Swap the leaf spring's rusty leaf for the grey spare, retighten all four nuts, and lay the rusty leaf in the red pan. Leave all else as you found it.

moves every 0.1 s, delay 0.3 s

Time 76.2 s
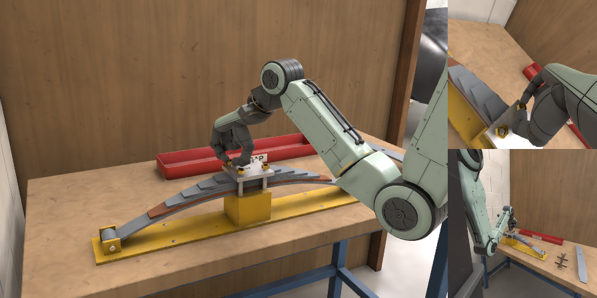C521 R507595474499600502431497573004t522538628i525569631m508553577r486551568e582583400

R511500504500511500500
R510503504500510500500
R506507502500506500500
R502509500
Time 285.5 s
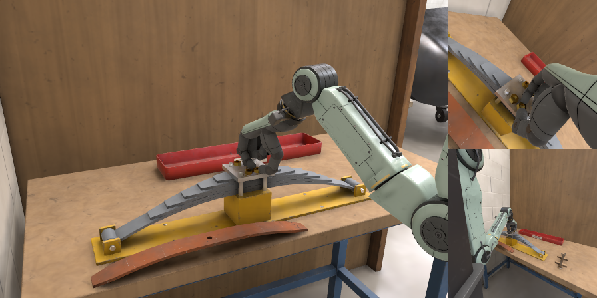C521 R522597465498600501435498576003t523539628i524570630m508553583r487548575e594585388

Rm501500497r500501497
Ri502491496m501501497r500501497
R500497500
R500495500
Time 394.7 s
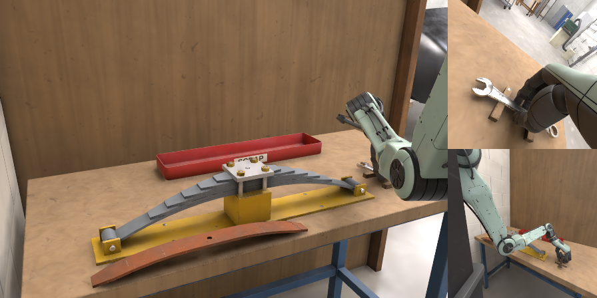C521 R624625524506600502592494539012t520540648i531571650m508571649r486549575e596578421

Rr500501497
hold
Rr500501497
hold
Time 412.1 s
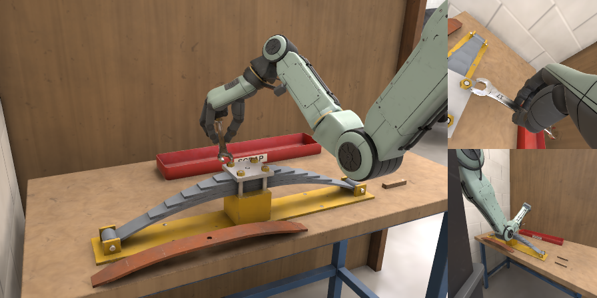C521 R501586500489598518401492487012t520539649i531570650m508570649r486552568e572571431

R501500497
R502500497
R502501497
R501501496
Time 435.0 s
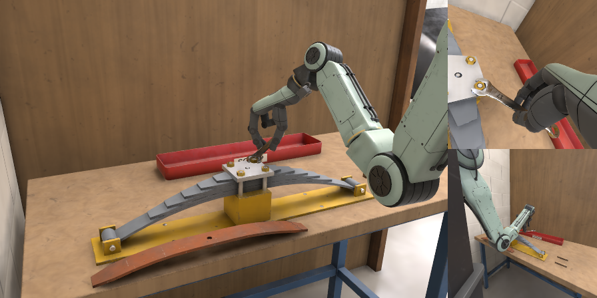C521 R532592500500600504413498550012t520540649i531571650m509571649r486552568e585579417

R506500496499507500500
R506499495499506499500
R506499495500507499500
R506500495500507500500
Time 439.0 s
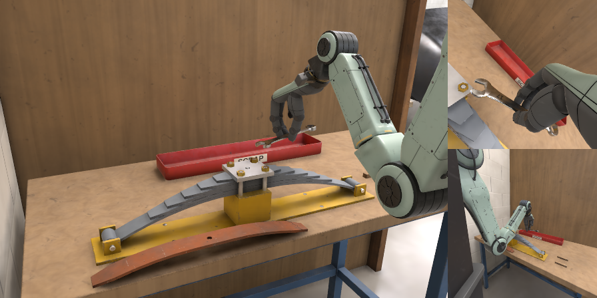C521 R545583499502600503444499583012t519540648i531571650m509572650r486552568e587581412

R531509509499520500500t503524491m498487494
R532512510499520500500
R535514511500522500500
R538516511500524500500
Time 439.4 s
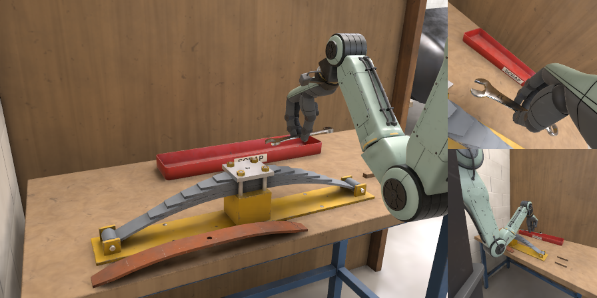C521 R557586502502600502467499594012t519540648i531571650m509572650r486552568e590582410

R540517512500526500500
R542518512500527500500
R543519513501527500500
R543519513501527500500
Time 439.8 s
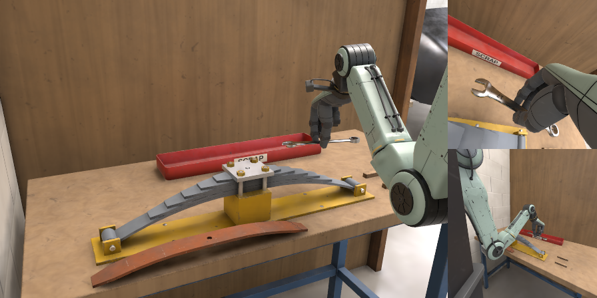C521 R573593507501600500503500600012t519540649i531571650m508571650r486552568e592583407

R543518513500528500500
R544518513500528501500
R544519513501527500500
R543519513501527500500
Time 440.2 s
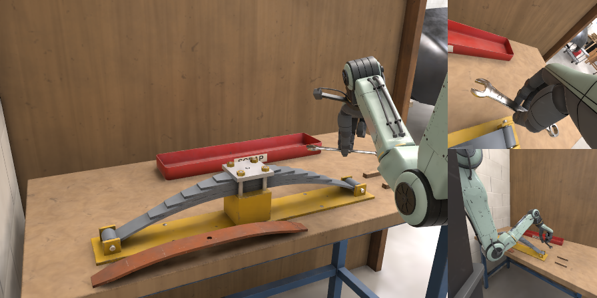C521 R593601513500600500543500590012t519540649i531571650m508571650r486552568e594583408

R542518512501527500500
R540517512501526500500
R532515510501521499500
R524512508501516499500
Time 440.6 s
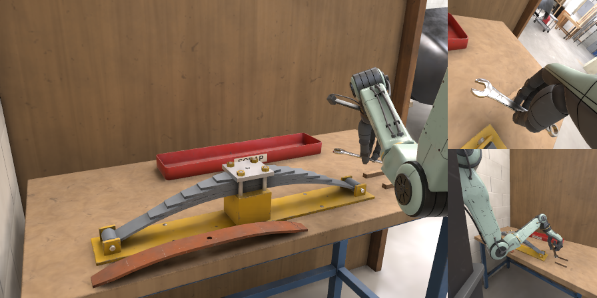C521 R612610519498600501576501565012t519540649i531571650m508571650r486552568e596581414

R517512505501511499500
R512515503500508500500
R506516502
R502515501
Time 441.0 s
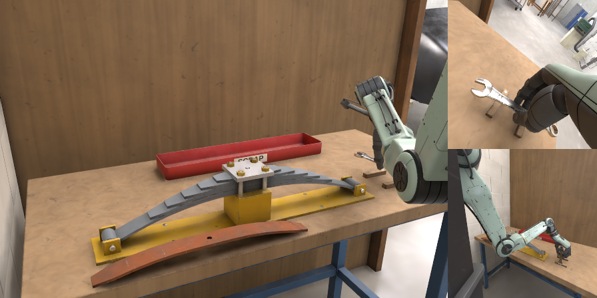C521 R623617523498600503590500543012t519540649i531571650m508571650r486552568e597579420

R500513500
R500510499
hold
R500501500
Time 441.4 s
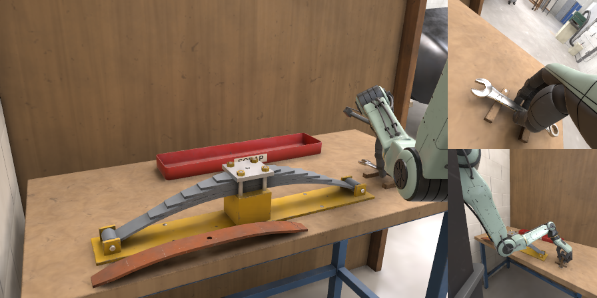C521 R625624523498600502592501540012t519540649i531571650m508571650r486552568e598579421

hold
hold
Rt503519494i498489496m499491496
Rt501506498i499496499m500497499
Rt500499500i500501500m500501500
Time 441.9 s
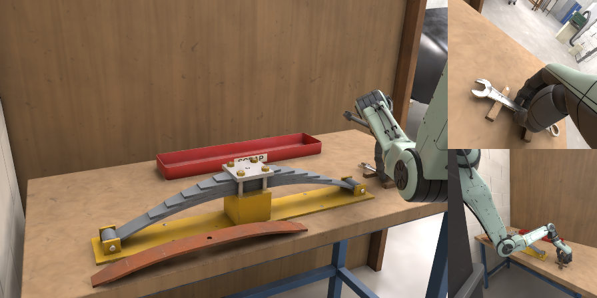C521 R625625523498600502592500540012t519540649i531571650m508571650r486552568e598579420

hold
Ri500501500m500501500
Rt500500499i500501500m500501500
Rt500498500i500503500m500503500
Rt500494500i500508500m500507500r500499503
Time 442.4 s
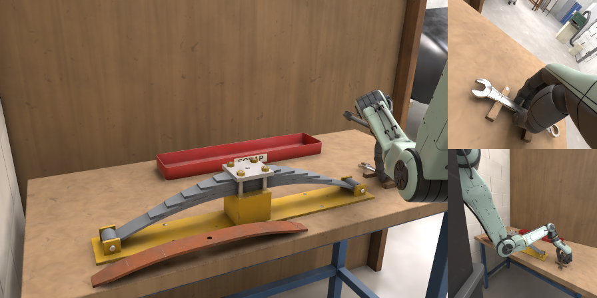C521 R625625523498600502592500540016t519538649i531572650m508573650r486552568e598579420

Rt500490500i500510500m500509500r500499506
Rt500490500i500510500m500510500r500499506
Rt500494500r500499507
Rr500499505
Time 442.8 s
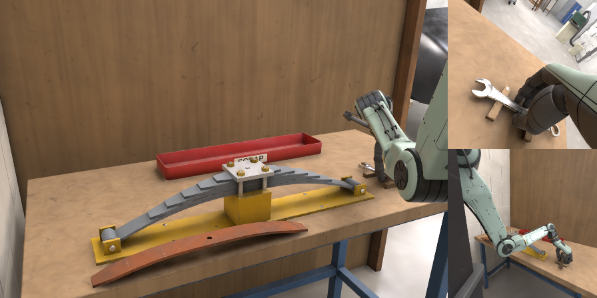C521 R625625523498600502592501540028t519532649i531580650m508579650r486551571e598579420

Rr500498505
hold
hold
hold
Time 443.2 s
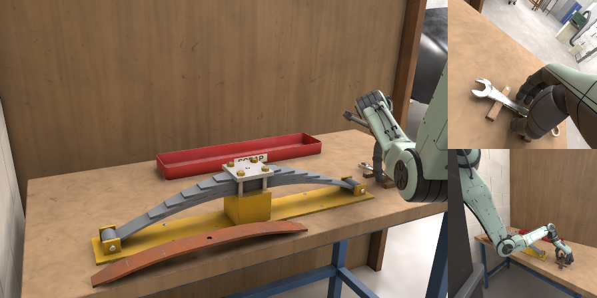C521 R625625523498600502592501540041t519526649i531586650m508586650r486549578e598579420

hold
R500496500
R500491500
R500487500
R500485500
R500485500
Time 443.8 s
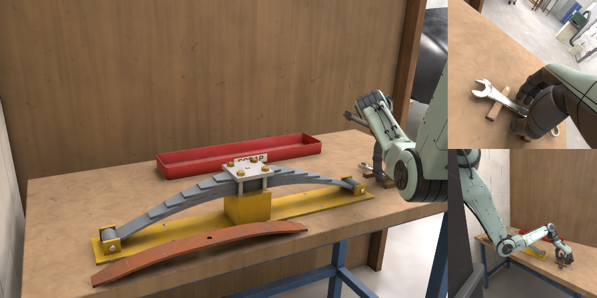C521 R625624523498600502592500540041t519526649i531586650m508586650r486548580e598579421

R500487500
R500492500500501500500
hold
hold
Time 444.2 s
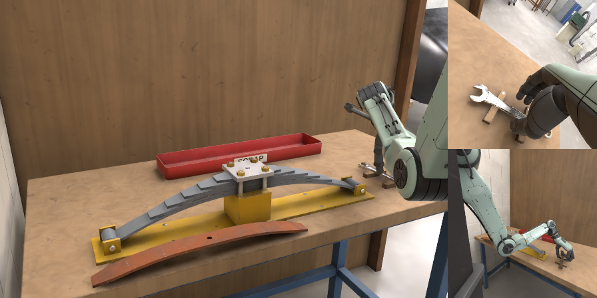C521 R625617523498600503592500540041t519526649i531586650m508586650r486548580e598578422

hold
R498490499500499500500t500499500i500502500m500501500
R496480497500498500500t500495500i500505500m500505500
R488478491500496500500t500492500i500508500m500508500
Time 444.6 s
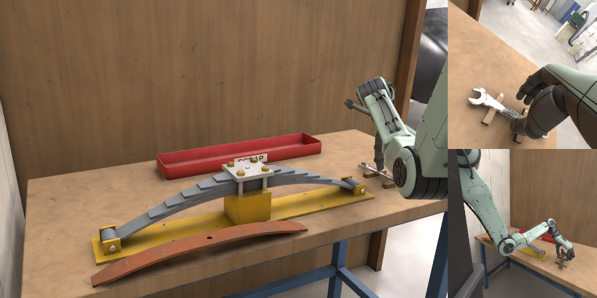C521 R625616524498600503592500539041t519526649i531586650m508586650r486548580e598578422

R478480485500493500500t500490500i500510500m500510500
R467483477500489500500t500489500i500511500m500511500
R459486471499486500500t500491500i500509500m500509500
R452487467499483500500
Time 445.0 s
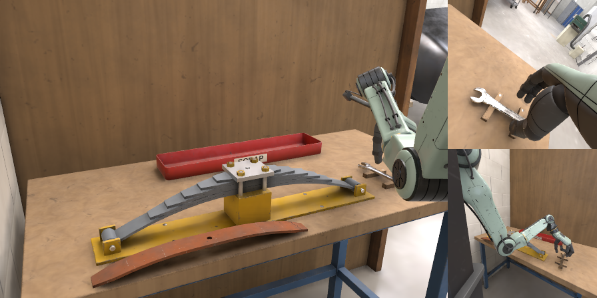C521 R620607520498600503589500545056t519519649i531594650m508594650r486548580e596579419

R448486464499482500500
R447486463499482500500
R447486463499482500500
R447486463499481500500
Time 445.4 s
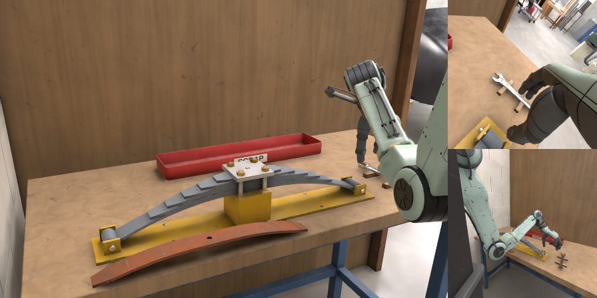C521 R599601505499600502575499566073t519510649i531602650m508603650r486548580e593583405

R447486463499481501500
R447485463498482501500
R447485464498482501500
R447485464499481501500
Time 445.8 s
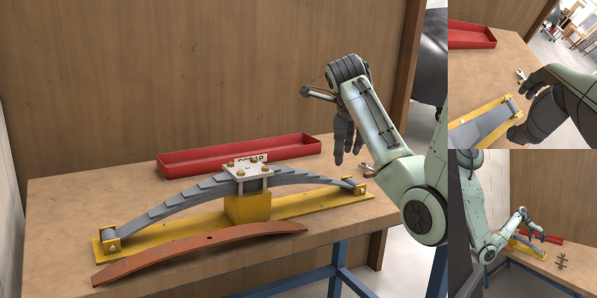C521 R576594489499600502554498584073t519510649i531602650m508603650r486548580e593585394

R447485464499481500500
R446486463499481500500
R445487463498482501500
R445491463498482501500
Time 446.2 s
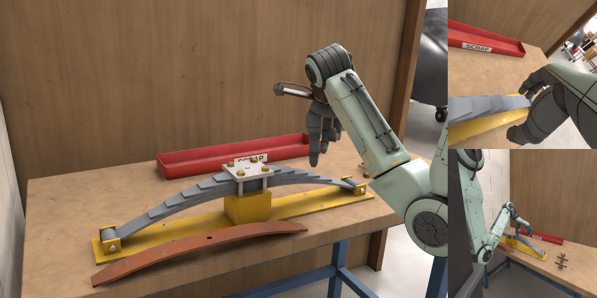C521 R553587472500600502529499596074t519510649i531602650m508603650r486548580e592585391

R445495463499481501500
R445498462499480501500
R446500463499481500500
R450501466499483500500
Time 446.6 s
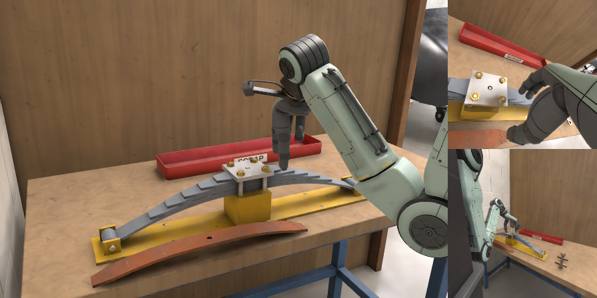C521 R530583456500600501501499600074t519510649i531602650m508603650r486548580e587585391

R455501470499485501500
R465506477499488501500
R474513483499491501500
R480525486499493501500
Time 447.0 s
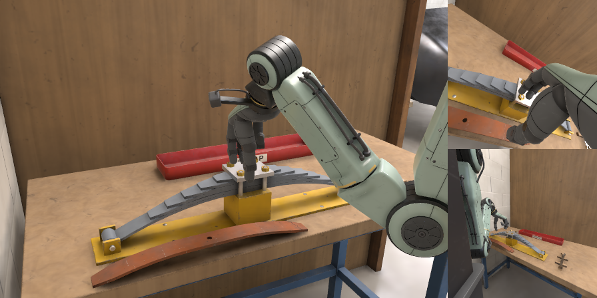C521 R508583441501600501476499597074t519510649i531602650m508603650r486548580e580584391

R482536488499493501500
R485543490499495501500
R488546492500496501500
R493538495
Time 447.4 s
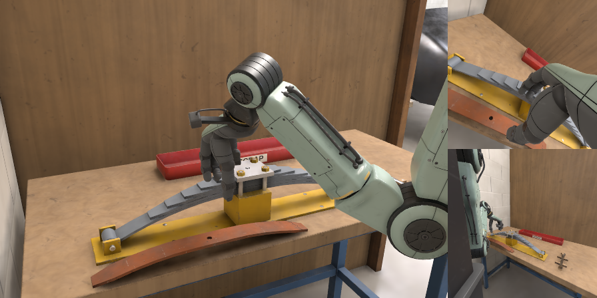C521 R499593434501600500464500593074t519510649i531602650m508603650r486548580e582584389

R498526498500499501500
R500514500
hold
hold
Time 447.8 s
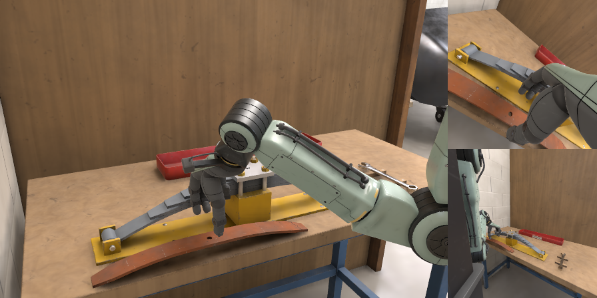C521 R495609431500600500460500592074t519510649i531602650m508603650r486548580e588585387

hold
R499505502t501505500i500498500m500496500
R499511503500499500500t501507500i500496500m500495500
R499516503m500495500
R499518502t500505500i500496500m500495500
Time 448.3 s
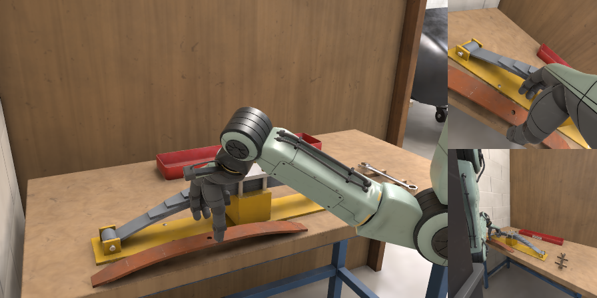C521 R495611432500600500460500592073t519510649i531602650m508603650r486548580e589585387

R500516500i500496500m500495500
R501513500t500503500i500495500m500495500
Rt500503500i500495500m500495500
R500502500t500503500i500494500m500495500
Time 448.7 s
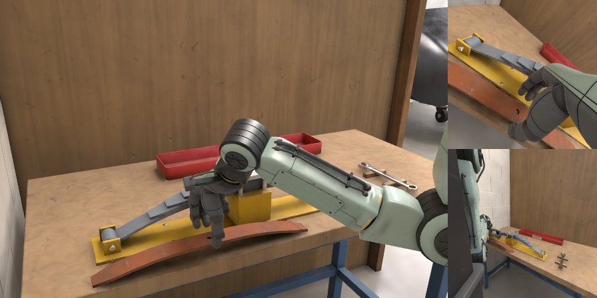C521 R495618432500600500460500591060t520518649i531598650m508596650r486548580e591585386

R500500500t500504500i500494500m500495500
Rt500504500i500494500m500494500
Rt500504500i500493500m500495500
Rt500504500i500493500m500499500
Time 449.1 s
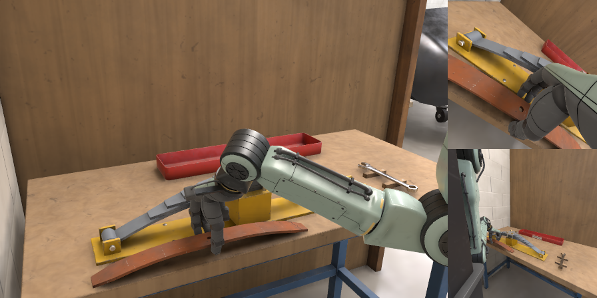C521 R495620432500600500460500591050t520521649i531591650m508589650r486548580e592585386

Rt500504500i500498499
Rt500506499i499496499m500496499
Rt501517497i499490498m500490497r500501497
Rt502527493i498484496m499484495r500500496
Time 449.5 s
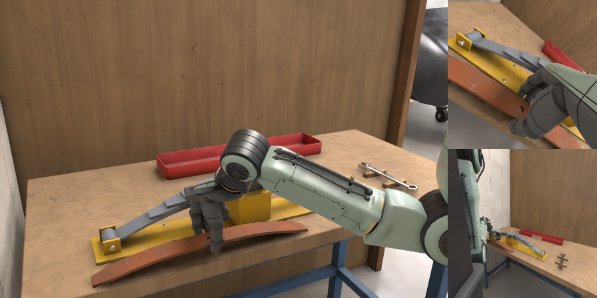C521 R495620433500600500460500592043t520525649i531586650m508587650r486548580e592585386

Rt502529492i498483496m499484494
Rt502530491i498482495m499483494r500500497
Rr500500497
Rr500500497
Rr500501497
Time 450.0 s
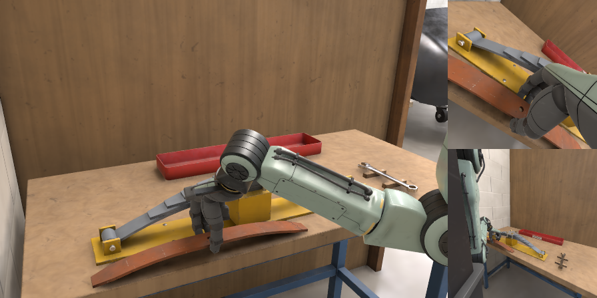C521 R495620433500600500460500591039t520526649i531584650m508585650r486548576e592585386

R500497500r500501497
R500494500
R500491500r500501497
R500487500
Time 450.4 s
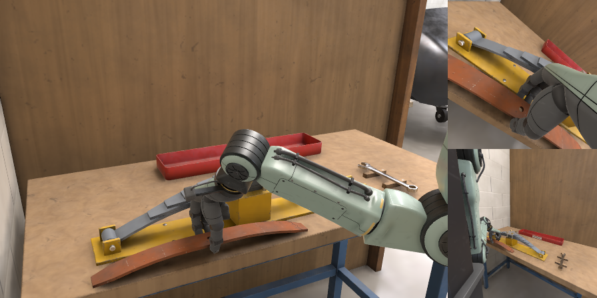C521 R495620433500600500460500592039t520527648i531584650m508585650r486549572e592585386

R500483500
R500478500i498483496r500502498
R500479500
R500485500
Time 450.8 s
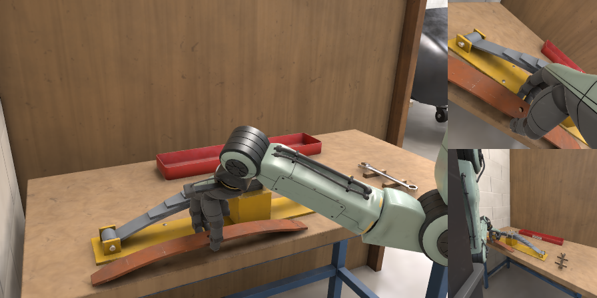C521 R495618433500600500460500591039t520526649i531584650m508584650r486550569e591585386

hold
R500495500
hold
hold
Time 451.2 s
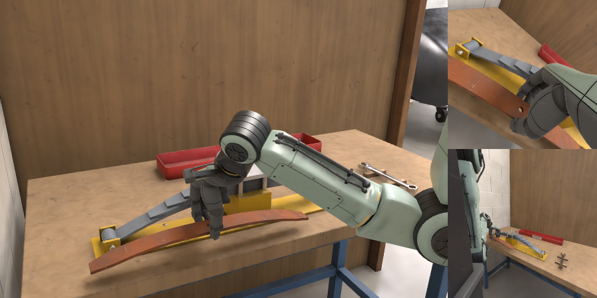C521 R495612433500600500460500591039t520526649i531584650m508584650r486552567e589585387

R500488499
R501479499
R501470500
R501465500
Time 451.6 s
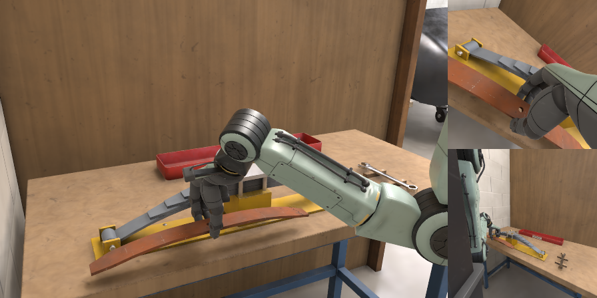C521 R495611433500600500460500591039t520526649i531584650m508584650r486552567e588585387

R500464500
R500468501t503531491
R501471504
R502473507
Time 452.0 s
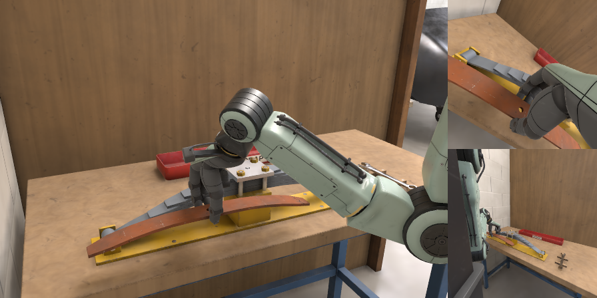C521 R495599433500600500460499592039t519526649i531584650m508584650r486552567e583584388

R504477514
R505483521
R507488531
R509491539
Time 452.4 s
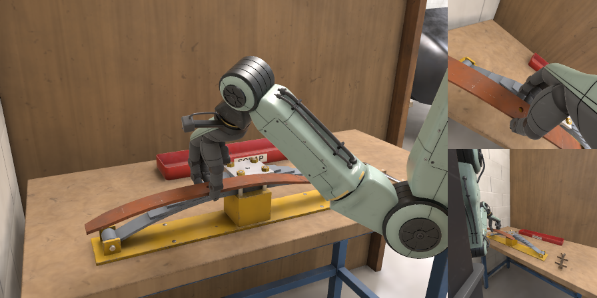C521 R495588435500600500460500591039t520526649i531584650m508584650r486552567e577583391

R510494545
R510495547
R511497547
R510496547500501501500
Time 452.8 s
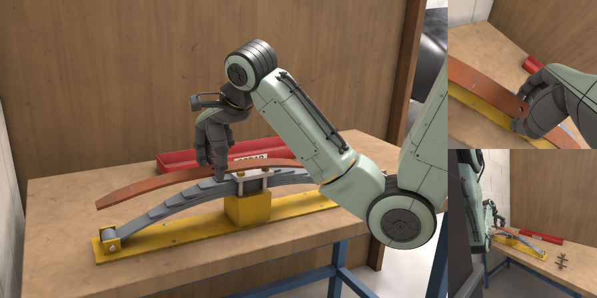C521 R498585450500600500459500591039t520526649i531584650m508584650r486552567e574582396

R510496547
R511496547
R511497547
R510497547
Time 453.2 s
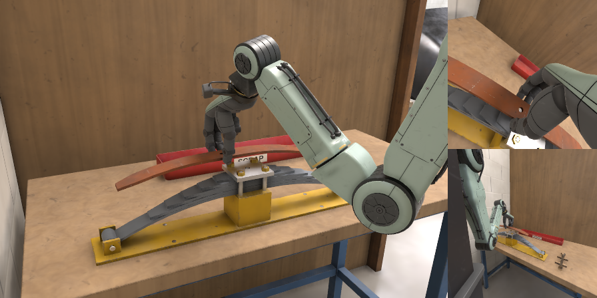C521 R502585471500600499460501592039t520526649i531584650m508584650r486552567e572580406

R510500546
R510504546
R510507546
R509507546
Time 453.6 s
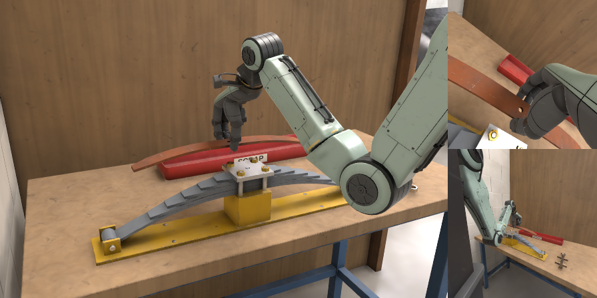C521 R507585493500600499460501592039t520526649i531584650m508584650r486552567e570577416

R509508545
R509508545501501501500
R509508545
R509508545
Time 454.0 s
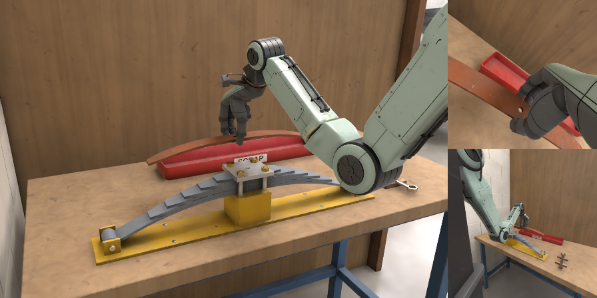C521 R511590514500600498460501592039t520526649i531584650m508584650r486552567e570572427

R509508544
R509508545
R509507545
R509507544
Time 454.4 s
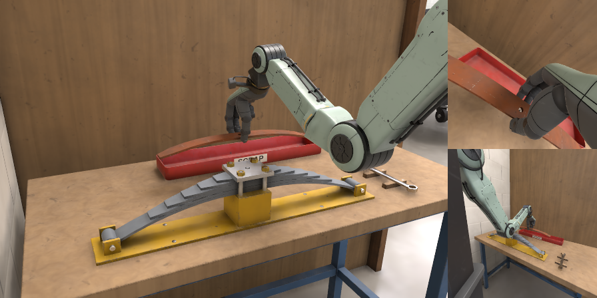C521 R515596534499600498461501592039t520526649i531584650m508584650r486552567e569566439

R508506540
R506504535
R504501525
R502499516
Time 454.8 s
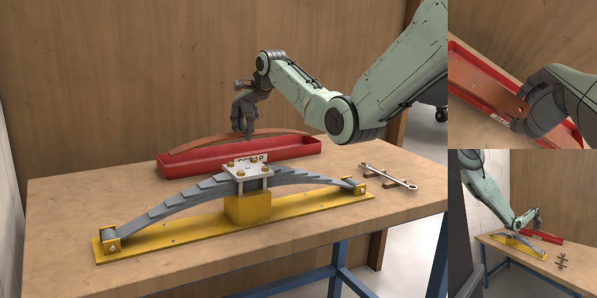C521 R519602554499600498461502592039t520526649i531584650m508584650r486552567e569555452

R500497506501500501500
hold
hold
R499495499
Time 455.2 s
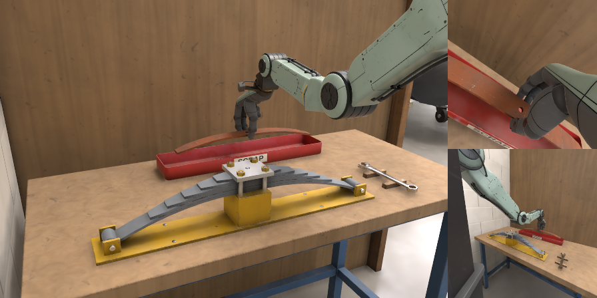C521 R522604565499600498461501592039t520526649i531584650m508584650r486552567e569548459

hold
R499496499
R498501499
R497506499501499499500
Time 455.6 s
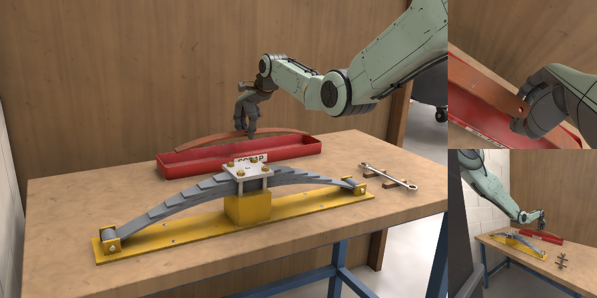C521 R521604565499600499461500592039t520526649i531584650m508584650r486552567e569548459

R497510499
R498512499
R500515499
R501516499
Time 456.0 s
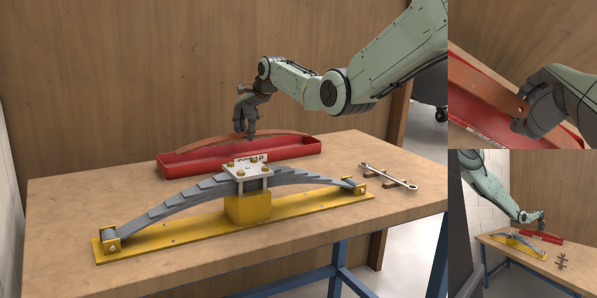C521 R520607565499600500460500592039t520526649i531584650m508584650r486552567e568547459

R501512499
R501507499
R500504500
R500503499t503531491m499485495
